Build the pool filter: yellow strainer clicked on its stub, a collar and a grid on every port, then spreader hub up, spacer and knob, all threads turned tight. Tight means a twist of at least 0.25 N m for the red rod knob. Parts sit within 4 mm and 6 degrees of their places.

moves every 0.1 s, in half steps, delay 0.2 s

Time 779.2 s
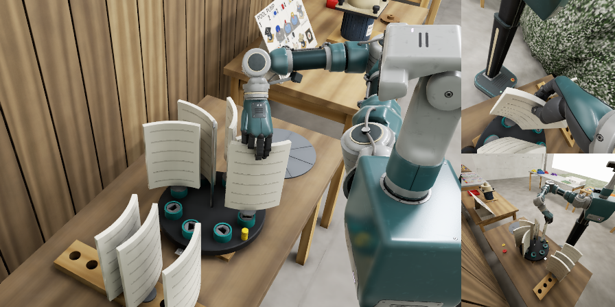C540 R522697482500600500507500400005t514537624i524557626m506557625r490543556l478541551e597639505

R502502500500504500500
R502504502500506500500
R500504502500506500500
R500506500500506502500
R500508500
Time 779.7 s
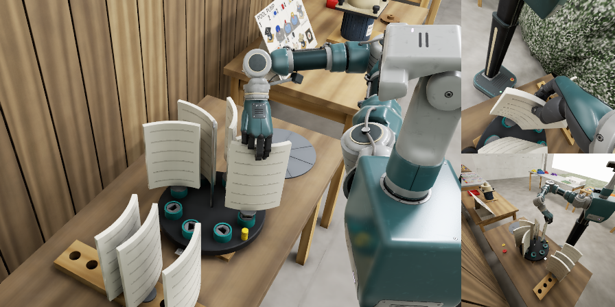C540 R523697482500600500504500400005t514537624i524557626m506557625r490543556l478541551e598639505

R502508498
R500508498
R498510498500500498500
R498510500
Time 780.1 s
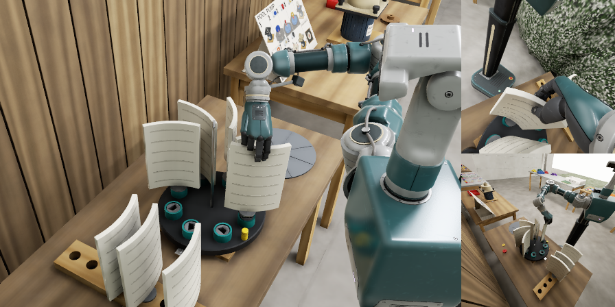C540 R523699483500600500502500400005t514537624i524557626m506557625r490543556l478541551e598639505

R498510502
R498508502
R498508502498500498500
R498508502
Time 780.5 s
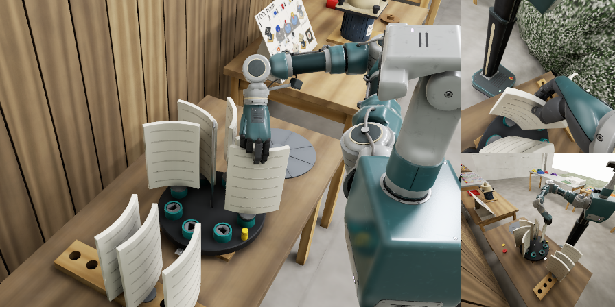C540 R522702483501600499502499400005t514537624i524557626m506557625r490543556l478541551e597639505

R498510500
R498508500500500500500
R498506500
R502498498
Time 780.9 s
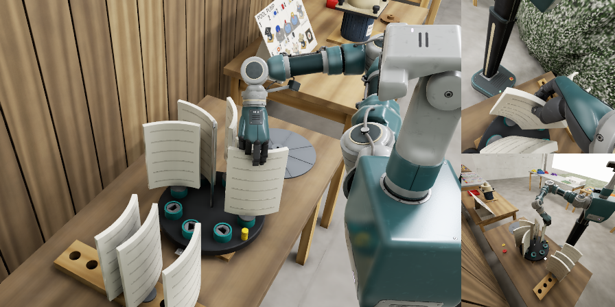C540 R522704484501600498502498400005t514537624i524557626m506557625r490543556l478541551e596639506

R502498498
hold
R500498498
hold
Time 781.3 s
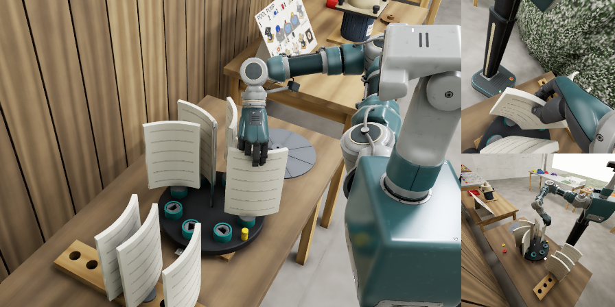C540 R522705484502600498502498400005t514537624i524557626m506557625r490543556l478541551e595640506

hold
R500500498t509544473i494472485m499477486
R500500498500500498500t503521492i498488495m500490495
Rt500499500i500501500m499500500
R500498498m499501500
R502486498t500499500i499502500m500502500
R502472498t500499500i499502500m500502500
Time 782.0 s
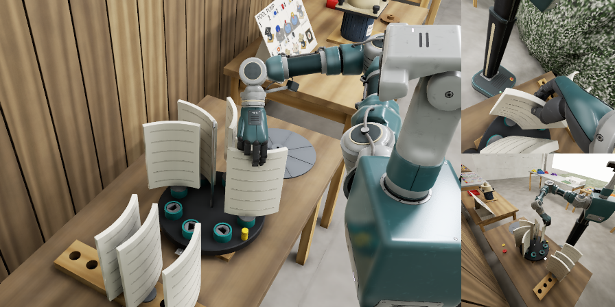C540 R521704484502600498501498400008t514535624i524557626m506558625r490543556l478541551e595640506

R501452496t500497499i500504499m500504499
R501442492500498502500t501491500i500509500m500509500r500500503l500499504
R494452479500492502500t501490500i500509500m501510500r500498506l500499503
R485470460500484500500t501494501i500506500m501505501r501496505l501498506
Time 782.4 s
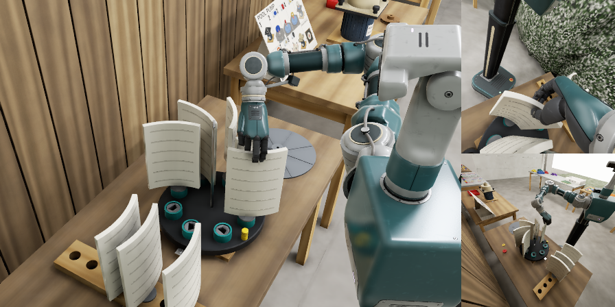C540 R521699484502600498502497400013t514533624i523561626m505561625r490543556l478541551e596639506

R471494438500476500500t500498500r500498505l501499504
R460512422500470500500r500500504l500500503
R452524415500466500500l500500502
R446526412500464502500r500500502
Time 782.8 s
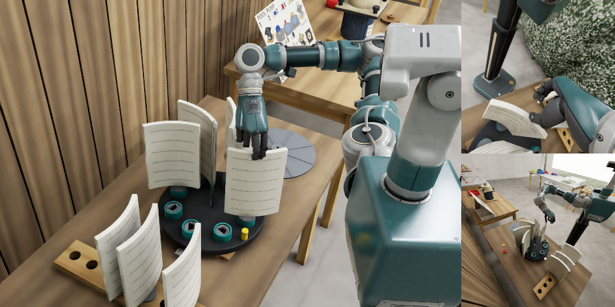C540 R518692476501600498512498401031t515524625i523569626m506570626r490540563l479539557e591641507

R442524413500462502500
R442520415500462502500
R443514417500464502500
R445508418500464502500
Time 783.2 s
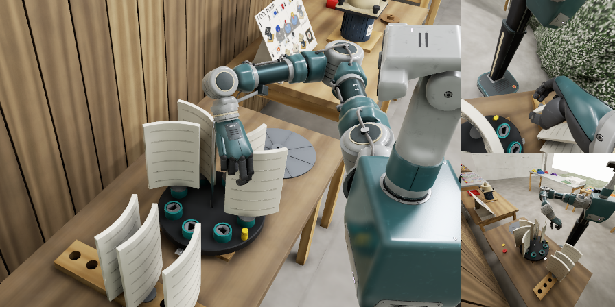C540 R507697459502600498538498408030t515524624i524569626m506569626r490540566l478539559e568649510

R451502419500462502500e384524466
R457496418500462502500e391516458
R463490417500464502500
R467490415500464502500
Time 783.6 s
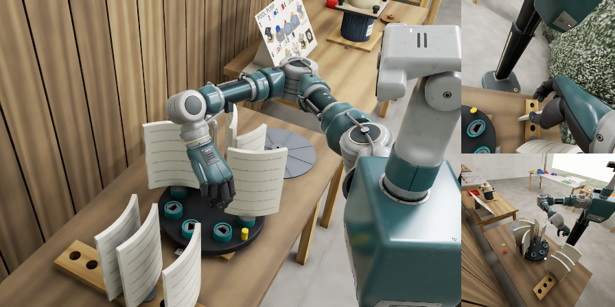C540 R495700441501600499562498421030t515524624i524569626m506569626r490540566l478539559e541657505

R467494416500462502500
R467500418500464502500
R471514428500470502500
R478528443500476500500
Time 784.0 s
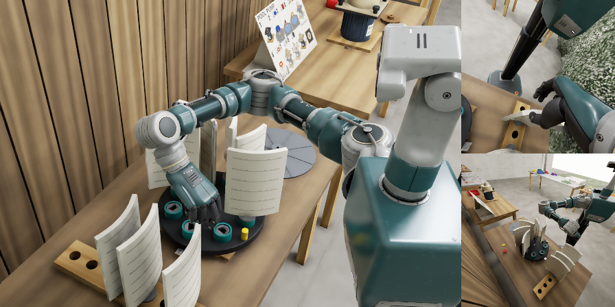C540 R486698424501600499581499441030t515524624i524569626m506569626r490540566l478539559e519660493

R488538468500486500500
R495538485500494502500
R501532496500498502500e499508496
R502520498
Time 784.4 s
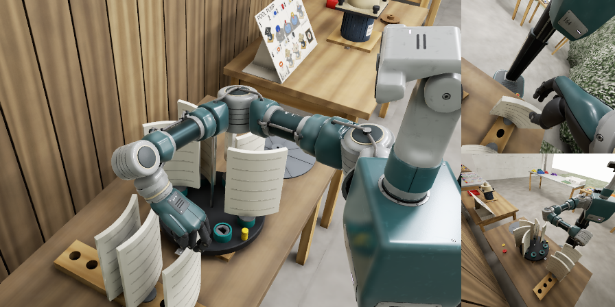C540 R481703412501600500590499457030t515524624i524569626m506569626r490540566l478539559e507664481

R502510498
hold
hold
hold
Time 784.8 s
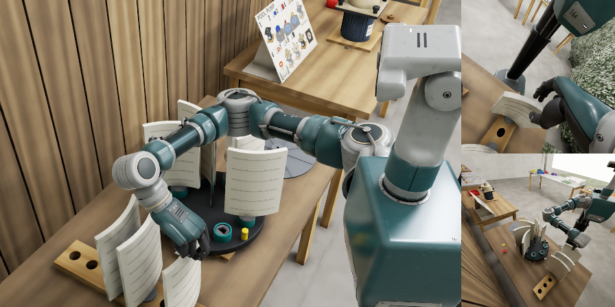C540 R481709412500600500591500458030t515524624i524569626m506569626r490540566l478539559e507665481

R502506498t500505500i500494500m500494500
R503514495
R503520495t500505500i500494500m500494500
R504520497t500504500i500494500m500494500
R502516498t500504500i500494500m500494500
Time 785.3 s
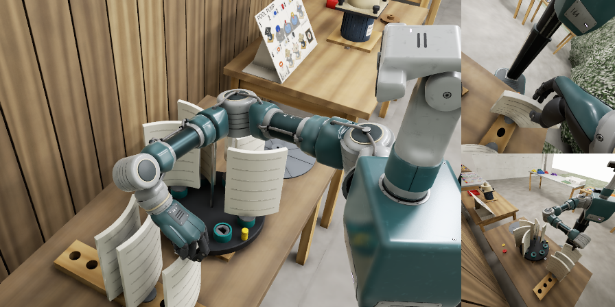C540 R481710411500600500591500457022t515528624i524565626m506565626r490540566l478539559e507666481

R502512498t500504500i500494500m500494500
R502508498t500504500i500494499m500494499
Rt500499500i500495500m500499499
R502502498t502521492i498490496m499490495r500500499l501500499
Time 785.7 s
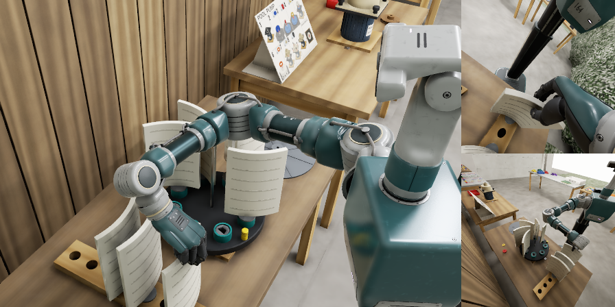C540 R481714411500600500591500457011t515532624i524558626m506558626r490540566l478539559e508668480

Rt506541478i496481490m498481489r500500497l501500497
Rt509552463i494474484m498475483
Rt509550465i496473484r500500497l501500497
Ri498471484r500500497
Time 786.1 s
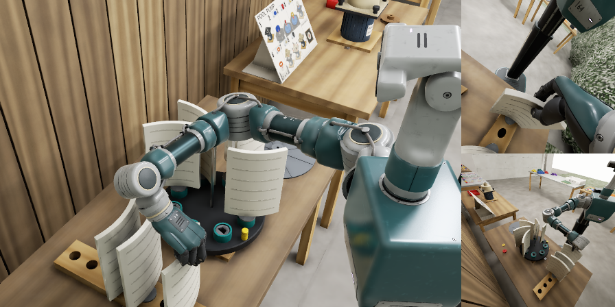C540 R481714411500600500591500457007t515534624i521556625m506555625r490540564l479539558e508668480

Rt507549466i495472484m498475484l500500498
Rr500500497l500500498
hold
Rr500501497l500501498
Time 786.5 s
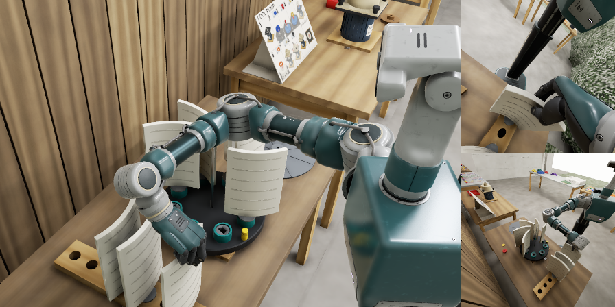C540 R481714411500600500591500457005t516536623i523556625m506555625r490540561l479539555e508668480

hold
hold
Rr500501499l500501499
hold
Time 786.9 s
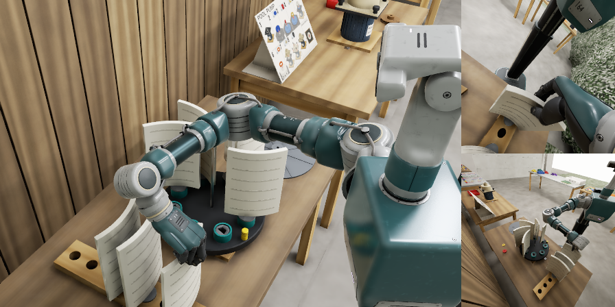C540 R481714411500600500591500458005t516536623i523556625m506555625r490541557l479540552e508668480

hold
Rt506549466r499501499l500501499
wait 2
R504482497
R504466497
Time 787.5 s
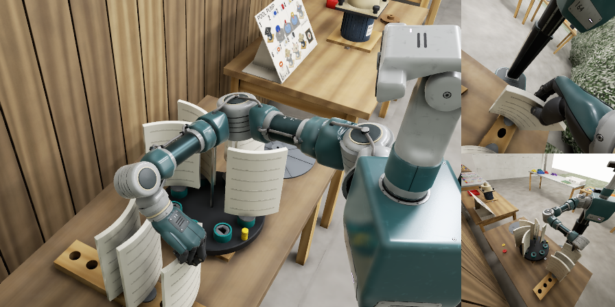C540 R481714411500600500591500457005t516536623i523556625m506555625r490542556l478542551e508668480

R502456502500504500500
R505456507500508500500
R509464515500516500500
R512474522500524500500
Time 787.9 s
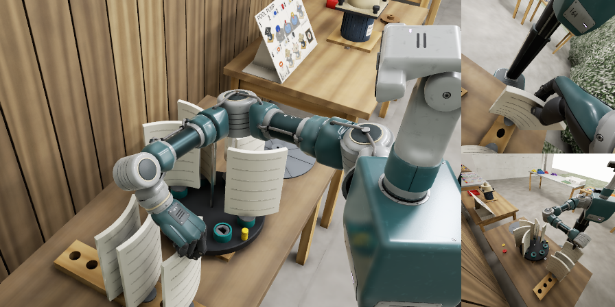C540 R481708412500600500590500456005t516536623i523556625m506555625r490542556l478542551e507666481

R516482532500532500500e543484545
R516486536500538500500e551482550
R517488538500540500500
R516488536500538500500
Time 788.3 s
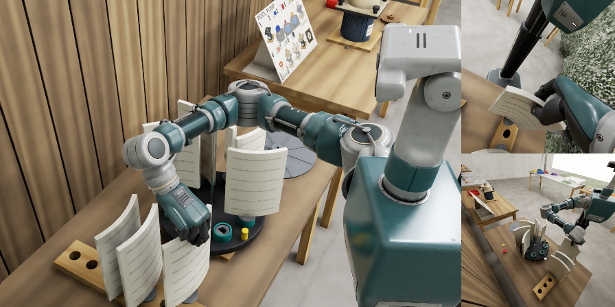C540 R484703417500600500580500439005t516536623i523556625m506555625r490542556l478542551e513663488

R518488535500538500500
R518488535500538500500
R516488536500538500500
R516488534500536500500
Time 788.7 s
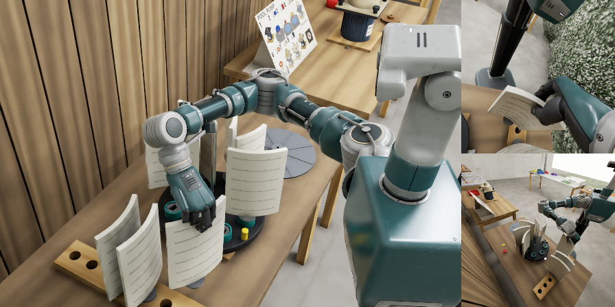C540 R487701426500600499559499419005t516536623i523556625m506555625r490542556l478542551e526660497

R516488534502534500500
R516488534502534500500
R514488532500534500500
R516490532500534500500
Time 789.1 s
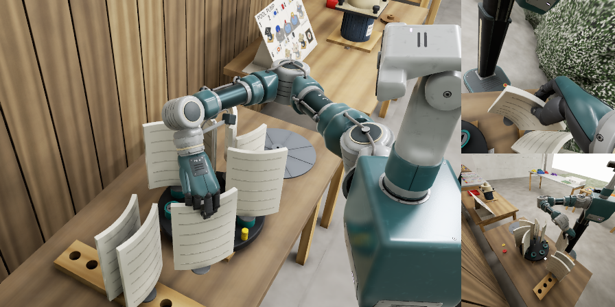C540 R490698434500600500536500407005t516536623i523556625m506555625r490542556l478542551e539657504

R516490534500534500500
R516488534500534500500
R516488532500536502500
R516490532500536502500
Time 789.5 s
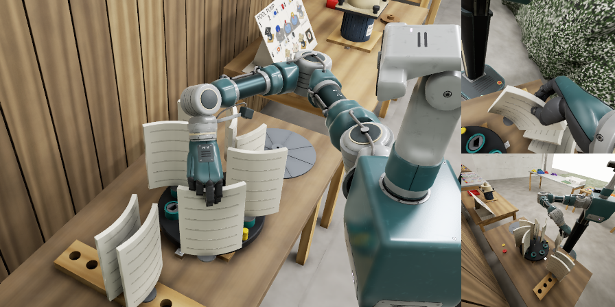C540 R493697441500600500511500401005t516536623i523556625m506555625r490542556l478542551e552654508

R516492534500534500500
R514492534500534500500
R514490532500534500500t505549466m498475484r500501500
R516490532500534500500
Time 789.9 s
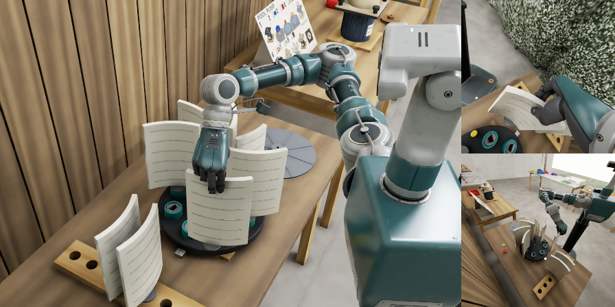C540 R496695449500600500485500401005t516536623i523556625m506555625r490542556l478542551e566649510

R516490532500534500500e562484495
R516492532502534500500
R513490528502532500500
R511490527500528500500
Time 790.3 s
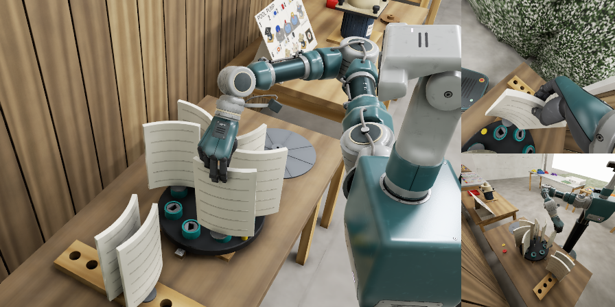C540 R499693456500600499461499408005t514536623i524555625m506556625r490543556l478542551e579644510

R510494523500524500500
R509496519500522500500
R507500515500518500500
R506504513500514500500t508548467i494473485m498473483
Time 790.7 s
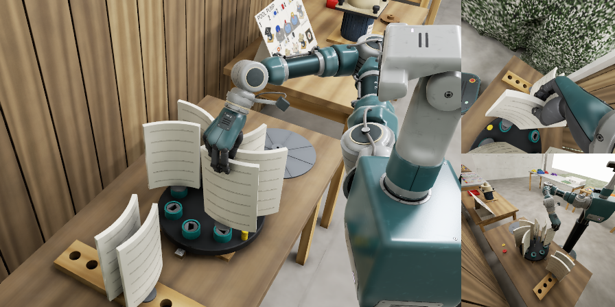C540 R501692462500600500443500418005t513536623i524555625m506556626r490543556l478542551e589642508

R506510509502510500500
R505512505502508500500
R502512502500506500500
R502512500
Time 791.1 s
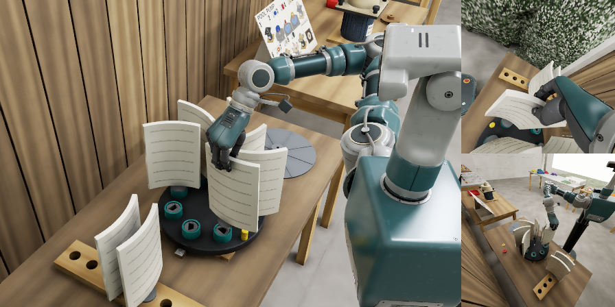C540 R502694465500600500435500424005t514536623i523555625m506556626r490543556l478542551e593640506

R502510500
hold
R500500498
hold
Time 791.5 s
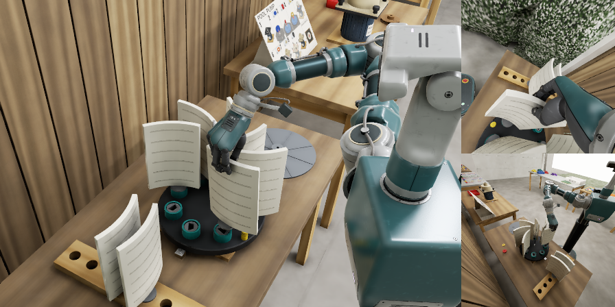C540 R502696466500600500434500425005t514536623i523555625m506556626r490543556l478542551e594639506

hold
hold
R498500498500504500500
R492502499500508500500
R490502500500508500500
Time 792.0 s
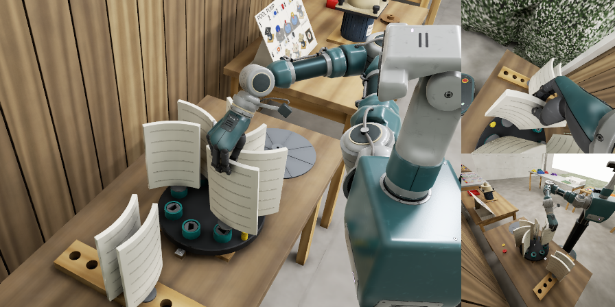C540 R502696466500600500434500425005t514536623i523555625m506556626r490543556l478542551e594639506

R492500499502506500500
R494500499502506500500
R494500499500506502500
R494500499t509548467m498473482
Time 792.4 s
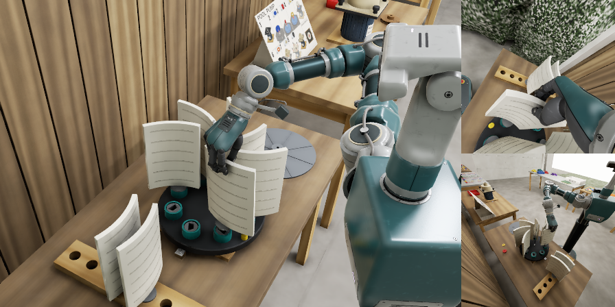C540 R500697466500600500430500429005t514536623i523555625m506556626r490543556l478542551e593639506

R496500499500504500500
hold
hold
hold
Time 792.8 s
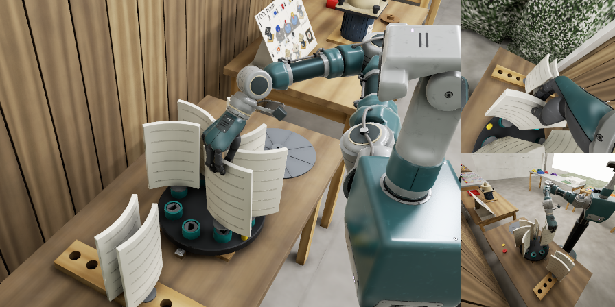C540 R499697467500600500428500431005t514536623i523555625m506556626r490543556l478542551e592639507

hold
R502500498
R504504497
R504506497
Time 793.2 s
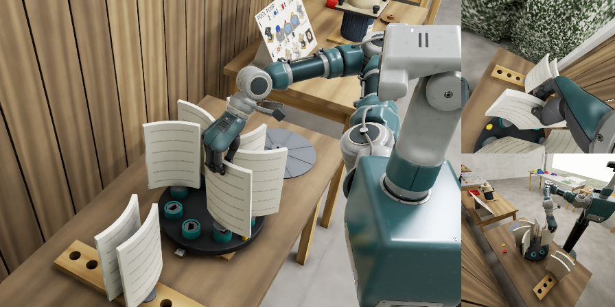C540 R498697466500600500427500431005t514536623i523555625m506556626r490543556l478542551e592639507

R502508498
R502510498
R504510499500500502500
R508508499
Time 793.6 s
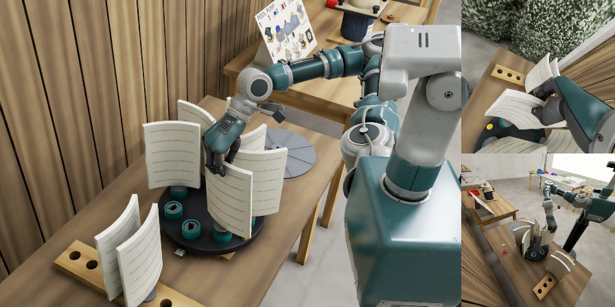C540 R499699466500600500427500431005t514536623i523555625m506556626r490543556l478542551e592639507

R510506498498502502500
R510508498498502502500
R508508501499500504500
R508508501
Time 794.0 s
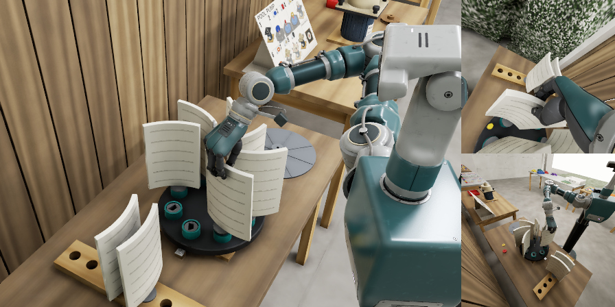C540 R500701467499600499427498432005t514536623i523555625m506556626r490543556l478542551e594638506

R508506501501500504500
R508508499
R508508499498500502500
R506508499498500502500
